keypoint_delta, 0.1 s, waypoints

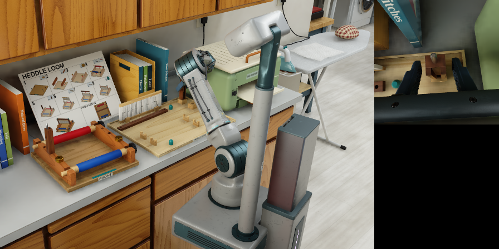R 21 925 2097, -43 79 44, 71 0 70, 45. Base. Camera 1017, 2 47 88, 100 -5 0

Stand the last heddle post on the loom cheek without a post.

R500500502532500528467500465 B500500500
